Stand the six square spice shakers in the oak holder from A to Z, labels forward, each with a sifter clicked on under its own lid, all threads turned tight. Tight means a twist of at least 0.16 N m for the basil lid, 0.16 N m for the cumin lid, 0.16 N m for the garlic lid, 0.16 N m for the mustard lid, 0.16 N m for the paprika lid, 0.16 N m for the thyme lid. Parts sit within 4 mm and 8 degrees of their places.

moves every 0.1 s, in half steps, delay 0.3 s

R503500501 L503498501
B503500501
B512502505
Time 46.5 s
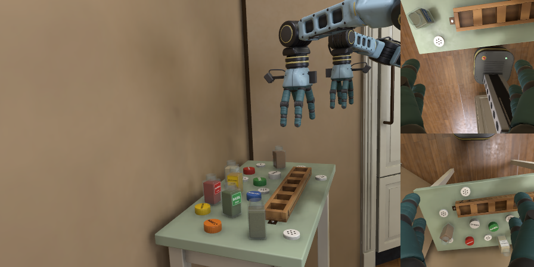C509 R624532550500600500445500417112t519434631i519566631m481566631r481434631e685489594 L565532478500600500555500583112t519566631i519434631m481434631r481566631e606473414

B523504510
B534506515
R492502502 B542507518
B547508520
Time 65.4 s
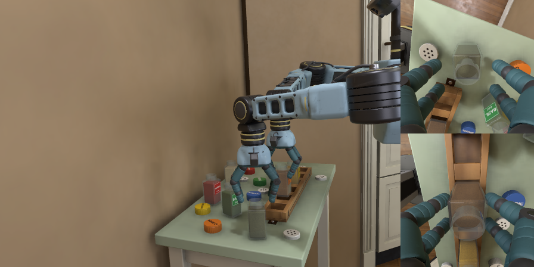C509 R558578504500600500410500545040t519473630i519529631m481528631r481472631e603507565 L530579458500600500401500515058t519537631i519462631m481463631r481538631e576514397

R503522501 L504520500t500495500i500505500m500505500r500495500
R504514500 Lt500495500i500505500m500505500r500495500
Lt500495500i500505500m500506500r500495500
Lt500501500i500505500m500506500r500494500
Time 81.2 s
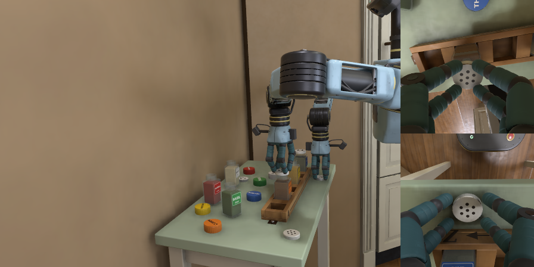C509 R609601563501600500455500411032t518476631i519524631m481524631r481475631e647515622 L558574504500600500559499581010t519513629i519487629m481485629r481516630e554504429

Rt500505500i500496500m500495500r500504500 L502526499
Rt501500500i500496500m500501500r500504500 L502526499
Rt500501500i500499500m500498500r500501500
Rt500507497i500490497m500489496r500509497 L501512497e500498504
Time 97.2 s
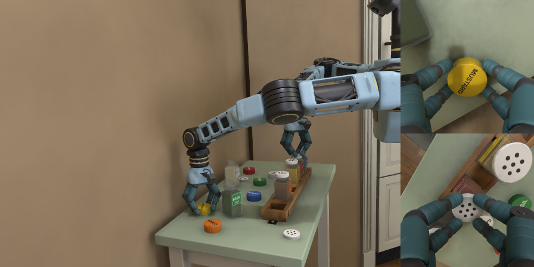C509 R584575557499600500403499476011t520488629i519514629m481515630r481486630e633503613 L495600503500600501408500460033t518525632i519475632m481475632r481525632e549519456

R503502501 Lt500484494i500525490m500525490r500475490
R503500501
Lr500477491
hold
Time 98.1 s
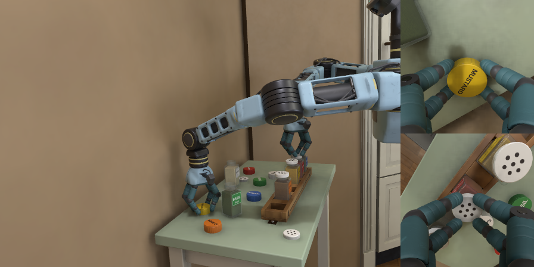C509 R584575557499600500403499476011t520488629i519514629m481515630r481485630e633503613 L495600503500600500408500460029t519522630i519477631m481477631r481522631e549518455

R484470520499452498500t499480502i500522502m500522502r500479502 L625382556500460500500
R465470541499424498500t499490501i500513501m500513501r500488501 L642372562499454498500
R443482567499400498500t500497500m500505500e501504502 L650386565499452498500
R422502587500386500500 L651410567499450498500
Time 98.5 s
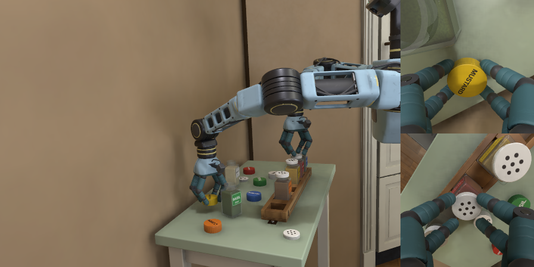C509 R583573557500600500405500469041t519470631i519527631m481527631r481473631e634503614 L506589509499600500415499448029t519522630i519477631m481477631r481522631e550506449

R410528600501380502500 L651444567501450497500
R408550604501378502500 L651472567500450496500
R409568605501378502500e462544480 L651490567500452496500
R409576605502378504500 L651496567501452497500
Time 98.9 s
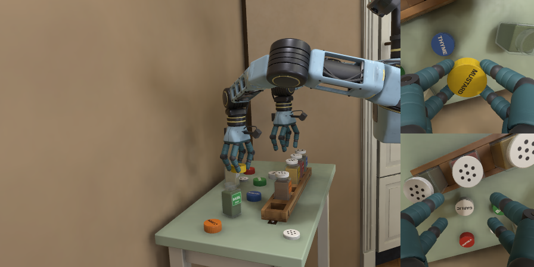C509 R572571570501600499441500419055t519464631i519536632m481535631r481465631e633505614 L533570521498600500434499425029t519522630i519477631m481477631r481522631e553493451

R414576598502384504500 L648498564501456497500e554428596
R424570586503396505500 L632500556501460497500e605382616
R445550563503424505500 L593504539501468497500e613392601
R469530539503454505500 L553508524502478499500e584434568
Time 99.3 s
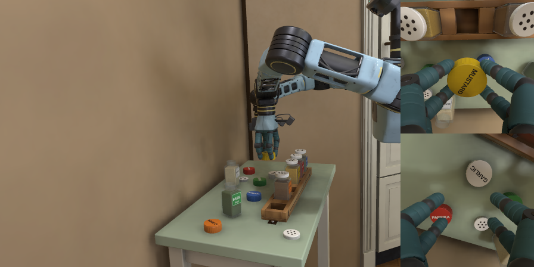C509 R555583589502600499513499401055t519464631i519536632m481535631r481465631e626514610 L559568533499600499459499409029t519522630i519477631m481477631r481522631e558485464

R486514516504478503500 L524508510e541476535
Le513494516
hold
hold
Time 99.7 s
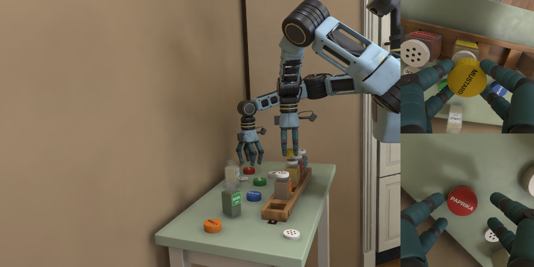C509 R546591600500600499554499416055t519464631i519536632m481535631r481465631e620519604 L575569540500600499476499403029t519522630i519477631m481477631r481522631e574469478

R502498499
hold
hold
hold
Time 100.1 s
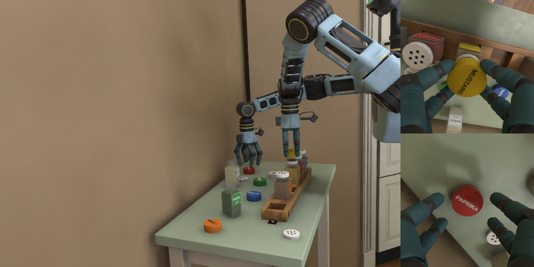C509 R545592600500600500556500417055t519464631i519536632m481535631r481465631e620519604 L575570540501600500477500403029t519522630i519477631m481477631r481522631e574469478

hold
R500498496 L500500496
hold
L500498496
hold
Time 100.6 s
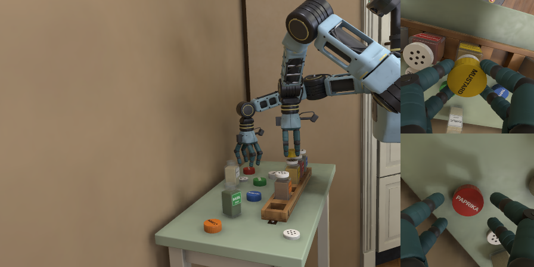C509 R545592600500600501555500417055t519464631i519536632m481535631r481465631e620519604 L575570540501600500477500403029t519522630i519477631m481477631r481522631e574469478

hold
hold
R503508496t500505500i500495499m500495500r500505500 L501506497t499487496i501524490m501524490r501477491
R503520496 L501512497
R504532498t500505500m500495500r500505500 L502520499
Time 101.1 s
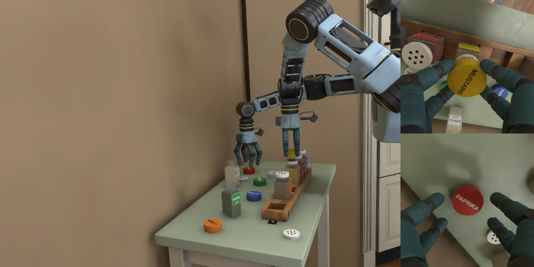C509 R545592600500600501555500417055t519464631i519536632m481535631r481465631e620519604 L575570540500600500477500403029t519522630i519477631m481477631r481522631e574469478

R504534498t500505500i500495500m500495500r500505500 L502526499
R504532498t500505500i500495500m500495500r500505500 L502528499
R504524498t500505500m500495500r500506500 L501526497
Rt500506500i500495500m500495500r500506500 L501520497i501523491m501524491r501477491
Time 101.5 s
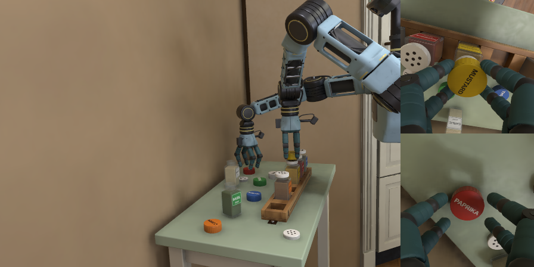C509 R545597600500600500555500417045t519470631i519531631m481530631r481470631e619522603 L575573540501600500477500403029t519523630i519477631m481477631r481523631e574470479

Rt500506500i500495500m500495500r500506500 L503514496
R501500497t500506500m500498500r500506500
Rt500503499i500496499m500495499r500505498
Rt500509497i500486496m500485496r500514495
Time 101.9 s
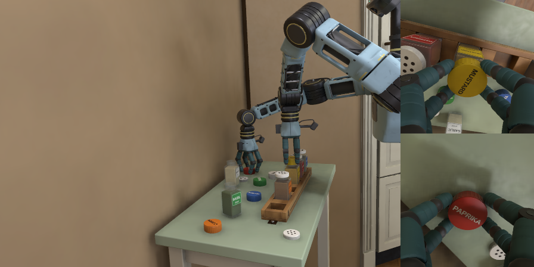C509 R546600600500600500555500417034t519476631i519526631m481526631r481475632e619524603 L575577540500600500477500403029t519523630i519477631m481478631r481523631e574472481

Rt500514494i500477492m500476491r500522491 Li501523491m501524491r501477491
Rt500516494i500475491m500474490r500524491 Li501523491m501523491r501477491
R502498499r500523491 L501502497500504500500i501523491m501523491r501477491
Rt499514495 L501502497500526500500i501523491m501523491r501477491
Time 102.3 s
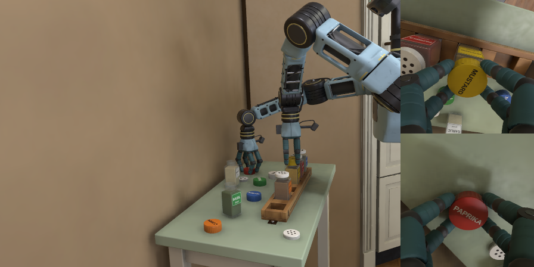C509 R545600599500600500555500417030t519479631i519525631m481525631r481478631e619524602 L575577540500600500477500403029t519523630i519477631m481478631r481523631e574472481

Rm500476491 L502502499500556500500i501524491m501523491r501477491
L502502499500590500500i501523491m501523491r501477491
L501502497500616500500i501523491m501523491r501477491
L501504497500632500500i501523491m501523491r501477491
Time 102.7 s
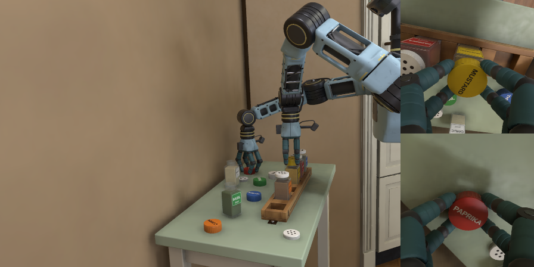C509 R546600600500600500555500417029t520479630i519524631m481524631r481478630e619524602 L575577540500600500463500407029t519523630i519477631m481478631r481523631e572473481

L501504497498640501500i501523491m501523491r501477491
L502504499500644500500i501523491m501523491r501477491
L500502500500644500500i501523491m501523491r501477491
L499502498500644500500i501524491m501523491r501477491
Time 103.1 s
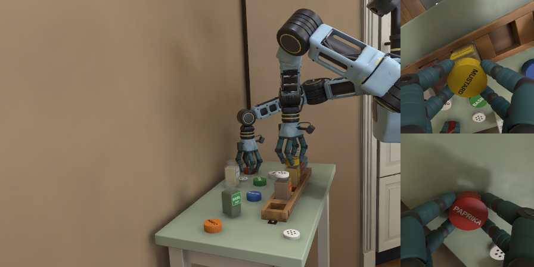C509 R545600600500600501555500417029t519479630i519524631m481524631r481478630e619524602 L575577540500600500409500459029t519523630i519477631m481478631r481523631e566478477

L499504498500644500500i501524491m501523491r501477491e478532489
L502504499501644502500i501524491m501523491r501477491
L502504499501644502500i501523491m501523491r501477491
L500504500501644502500i501524491m501523491r501477491
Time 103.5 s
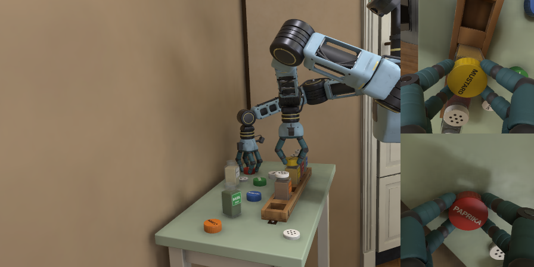C509 R545600600500600501555500417029t519479630i519524631m481524631r481478630e619524602 L575577540500600500411500545029t519523630i519477631m481478631r481523631e561484475

L499504498500644500500i501523491m501523491r501477491
L499504498500644500500i501524491m501524491r501477491
L500504500500644500500i501524491m501524491r501477491e487526493
L500504500500644500500i501523491m501523491r501477491
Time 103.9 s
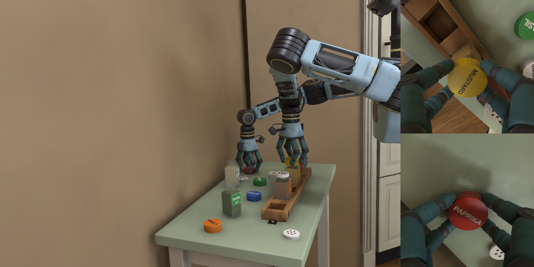C509 R545600599500600501555500417029t519479630i519524631m481524631r481478630e619524603 L575577540500600500480500598029t519523630i519477631m481477631r481523631e558489473

L500502500501644502500i501523491m501523491r502477491
L500504500502644499500i502523491m502523491r502477491
L500504500502644499500i502524491m502523491r502477491e490522494
L500504500500644500500i502523491m502523491r502477491
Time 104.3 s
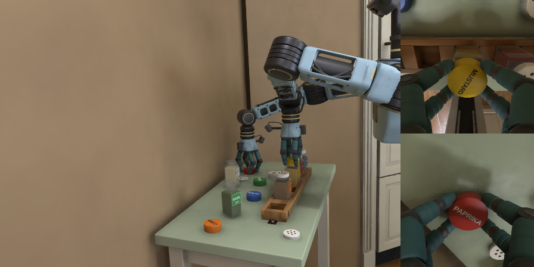C509 R545600599500600501555500417029t519479630i519524631m481524631r481478630e619524603 L575577540500600500563500577029t519523630i519477631m481477631r481523631e556494471

L500504500501644502500i502523491m502523491r502477491
L500504500500644500500i502523491m502523491r502477491
L500504500500644500500i502523491m502523491r502477491
L500504500500644500500i502523491m502523491r502477491e496520500
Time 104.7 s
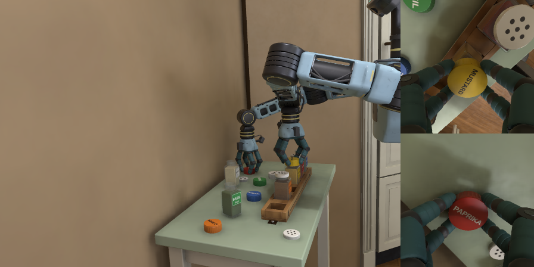C509 R545600599500600501555500417029t519479630i519524631m481524631r481478630e619524602 L575578540500600500600500499029t519523630i519477631m481478631r481523631e554497470

L500504500500640500500i502523491m502523491r502477491
L500504500500626500500i502523491m502523491r502477491
L500504500499608498500i502523491m502523491r502477491
Rt499513496i501476491m501476491r501522492 L500502500499586498500i502523491m502523491r502477491
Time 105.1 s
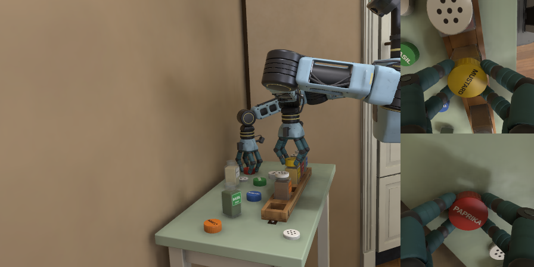C509 R545600599500600501555500417029t519479630i519524631m481524631r481478630e619524602 L575578540500600500562500422029t519523630i519477631m481478631r481523631e553501470

L500502500500570500500i502523491m502523491r502477491
L502502499500556500500i502523491m502523491r502477491e500500500
L501504497500548500500i502523491m502523491r502476491
L502504499500544500500i502523491m502523491r502476491
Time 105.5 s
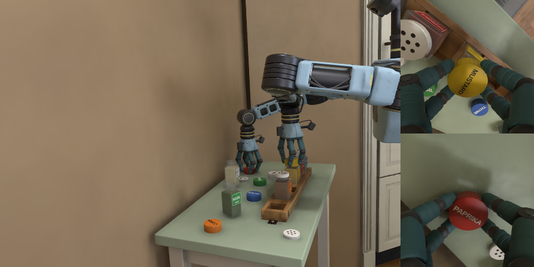C509 R545600600500600501555500417029t519479630i519524631m481524631r481478631e619524602 L575578540500600499509499400029t519523630i519477631m481478631r481523631e553503470

L502502499500542500500i502523491m502523491r502476491
L502502499500530500500i502523491m502523491r502476491e496516497
L502504499500518500500i502523491m502523491r502476491e494530497
L502500499500496500500i502523491m502523491r502476491e501498502
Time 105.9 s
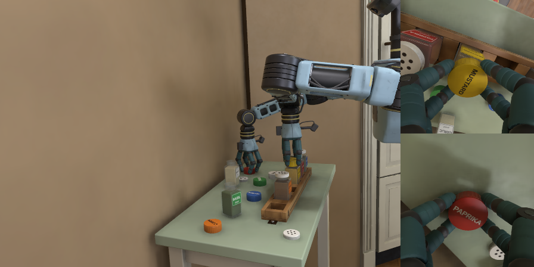C509 R545600600500600501555500417029t519479630i519524630m481524631r481478631e619524603 L575578540500600500481500402029t519523630i519477631m481478630r481523631e553503470

Li502523491m502523491r502476491
Li502523491m502523491r502476491
Li502523491m502523491r502476491
Li502523491m502523491r502476491
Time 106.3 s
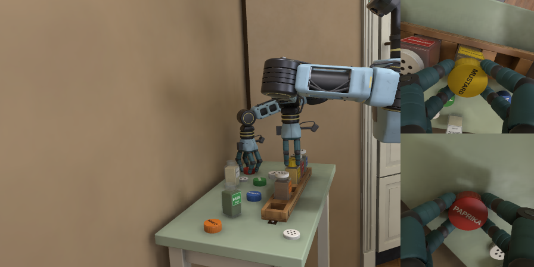C509 R545600599500600501555500417029t519479630i519524630m481524631r481478631e619524603 L575578540500600500478500402029t519523630i519477631m481478630r481523631e553503470

Lt499489497i501518494m501517494r501482494
L502500499500502500500t500496499i501506498m501506498r501494498
Ri501476491m501476491r501522492 L502498499t500501500i500499500m500499500r500501500
Ri501476491m501476491r501522492 L502488499500492500500t500503500i500497500m500497500r500503500
Ri501476491m501476491r501522492 L501476497501478502500t500505500i500495500m500495500r500505500
Ri501476491m501476491r501523492 L498460496501446502500t500512500i500488500m500488500r500512500
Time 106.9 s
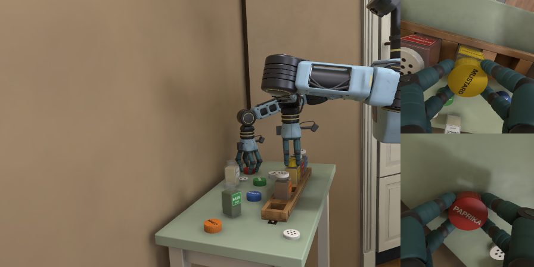C509 R545600600500600501555500417029t519479630i519524630m481524631r481478631e619524603 L575578540500600499478500402032t519524631i519476631m481477631r481524631e553503470

R504496498i501476491m501476491r501523492 L494454494501416502500t500511500i500488500m500489500r500511500
R507490492500492500500i501476491m501476491r501523492 L481464490500390500500t500507500i500492500m500492500r500507500
R516476483498482501500i501476490m501476490r501523491 L466482482500374500500t500501500i500497500e499482478
R536444461498456501500i501476491m501476491r501523491 L448494475500368500500e497484470
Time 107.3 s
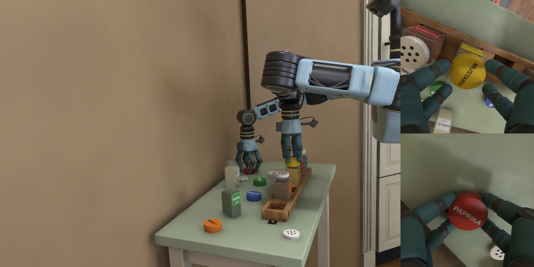C509 R545600600500600501555500417029t519479630i519524630m481524631r481478631e619524603 L575572539500600500507500400051t519534631i519467631m481468631r481533631e553500468

R556412439500430500500i501476491m501476491r501523491 L438498469500366500500e496488463
R573384420500406500500i501477491m501476491r501523491 L433500468500366500500e497490461
R583376408499394498500i501477491m501476491r501523491 L432502466500364500500
R587390404499388498500i501477491m501476491r501523491 L430508467501364502500
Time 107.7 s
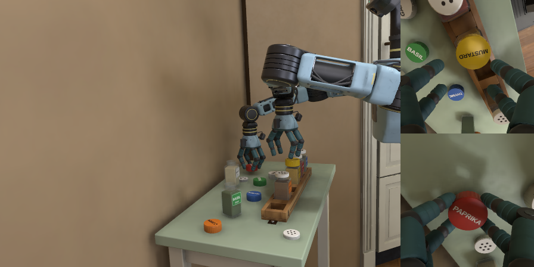C509 R550592594499600500573501432029t519479630i519524630m481524630r481478631e624518608 L566570536500600500576500436055t519535631i519464631m481464631r481535631e553496463

R589418403499386498500i501476491m501476491r501523491e530464518 L430522467499366503500
R588452406500384496500i501476491m501476491r501523491e519474510 L430550467498366501500
R588476406500386496500i501476491m501476491r502523491e509484504 L430576467500366500500
R584492410500392496500i502477491m502476491r502523491e503494501 L436592469501374502500
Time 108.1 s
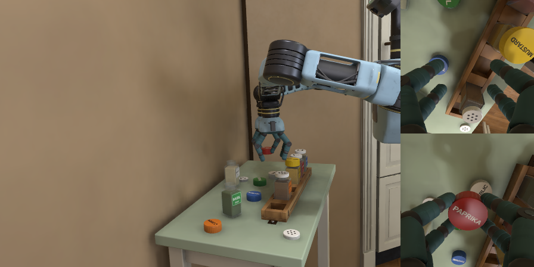C509 R565572577498600500600502493029t519479630i519524630m481524630r481478631e633509614 L554571530500600500599500515055t519535631i519464631m481464631r481535631e552496456

R575498419499404498500i502477491m502476491r502523491e495500496 L444592471499388503500
R555500441499428498500i502476491m502476491r502523491e493504495 L461570478499418503500
R535500463499456498500i502476491m502476491r502523491e494502497 L477544487499450503500
R517500482499480498500i502476491m502476491r502523491 L490520494501476502500
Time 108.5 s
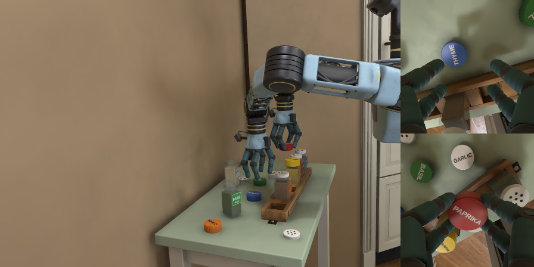C509 R580569561499600501582500557029t519479630i519524630m481524630r481478631e634507615 L541586525501600500558500581055t519535631i519464631m481464631r481535631e551501455

R508500494499492498500i502477491m502476491r502523491
Ri502477491m502476491r502523491
Ri502476491m502476491r502523491
Ri502476491m502476491r502523491
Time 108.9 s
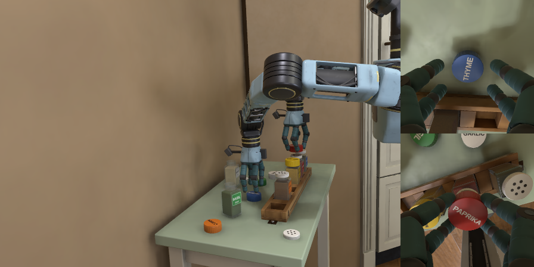C509 R584569557500600501570500572029t519479630i519524630m481523630r481478631e633507615 L538592523500600500538500593055t519535631i519464631m481464631r481535631e550504455

Ri502476491m502476491r502523491
Ri502476491m502476491r502523491
Ri502476491m502476491r502523491 L503498501
Ri502476491m502476491r502523491
Ri502476491m502476491r502523491
Ri502476491m502476491r502523491
Ri502476491m502476491r502523491
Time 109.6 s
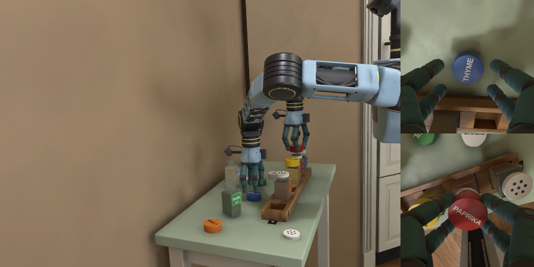C509 R584569557500600500569500572029t519479630i519524630m481523630r481478631e633507615 L538592523500600500538500592055t519535631i519464631m481464631r481535631e550504455

Ri502476491m502476491r502523491
Ri502476491m502476491r502523491
R504502498i502476491m502476491r502523491 L504504498t500495500i500505500m500505500r500495500
R504508498i502476491m502476491r502523491 L504514498
R504516498i502476491m502476491r502523491 L504524498t500495500i500505500r500495500
R501522497i502476491m502476491r502523491 L502534499t500495500i500505500m500505500r500495500
R501526497i502476491m502476491r502523491 L503534501t500495500i500505500m500505500r500495500
R502526499i502476491m502476491r502523491 L504530500t500495500i500505500r500495500
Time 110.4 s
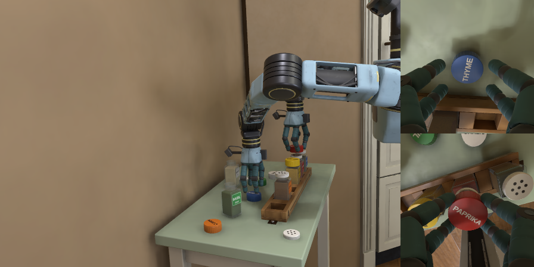C509 R584570557500600500569500572029t519479630i519524630m481523630r481478631e633508615 L538594523500600500538500592048t519531631i519467631m481468631r481532631e550505456

R502524499i502476491m502476491r502523491 L502518499t500496500i500505500m500504500r500495500
R502518499i502476491m502476491r502523491 Lt500496500i500505500m500504500r500495500
R502510499i502476491m502476491r502523491 Lt500496500i500505500m500504500r500495500
Ri502476491m502476491r502523491 Lt500501500i500499500m500501500r500499500
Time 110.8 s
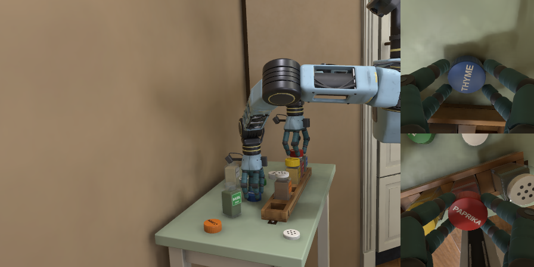C509 R584575556500600500569500572029t519479630i519524630m481523630r481478631e633510614 L538600523500600500538500592037t519526631i519472631m481472631r481527631e550508457

Ri502476491m502476491r502523491 Lt500495499i500509498m500508498r500491498
Ri502476491m502476491r502523491 Lt500489497i500518494m500518495r500482494
Ri502476491m502476491r502523491 Lt500486495i500522492m500521493r500479492
Ri502476491m502476491r502523491
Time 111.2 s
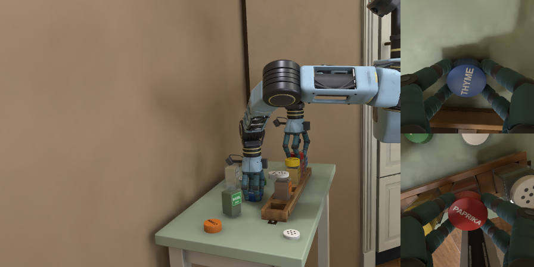C509 R584577556500600500569500572029t519479630i519524630m481523630r481478631e632511614 L538600523500600500538500592033t519524631i519475631m481474631r481524631e550508457

R502502499500514500500i502476491m502476491r502523491 Lm500520493r500479492
R502502499500540500500t498513496i502476491m502476491r502523491 Li500521493m500521493
R502502499500574500500i502476491m502476491r502523491e500496500 Lt499488496i500522492r500479492
R502502499500604500500i502476491m502476491r502523491 Lm500522492
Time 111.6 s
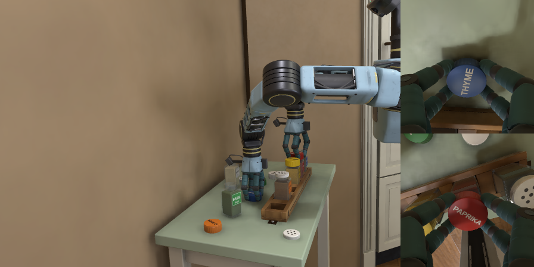C509 R584577556500600500571500571029t519479630i519524630m481523630r481478631e633511614 L538600523500600500538500592029t519521630i519477630m481476631r481522630e550508457

R502502499500626500500i502476491m502476491r502523491 Lt499487496r500478492
R502502499500638500500i502476491m502476491r502523491e496502497 Li500523492
R502502499500642500500i502476491m502476491r502523491 Li500523491m500523491r500477491
R502502499500644500500i502476491m502476491r502523491e495498496
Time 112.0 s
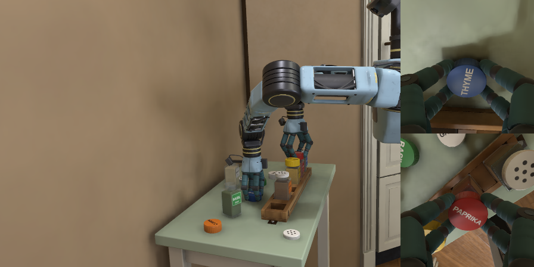C509 R584577557500600500598500521029t519478631i519524630m481523630r481478631e633510615 L538600523500600500538500592029t519522630i519477630m481476631r481522630e550508457

R501502497500644500500i502476491m502476491r502523491
R501502497500644500500i502476491m502476491r502523491
R501502497500644500500i502476491m502476491r502523491e496500497
R502502499500644500500i502476491m502476491r502523491
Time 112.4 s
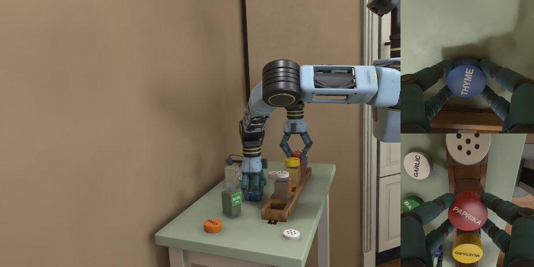C509 R584577557500600500578500438029t519478631i519524630m481523630r481478631e633510614 L538600523500600500538500592028t519522630i519477630m481476630r481522630e550508457

R501502497500644500500i502476491m502476491r502523491e500492500
R501502497500644500500i502476491m502476491r502523491
R501502497500644500500i502476491m502476491r502523491
R501502497498644501500i502477491m502476491r502523491
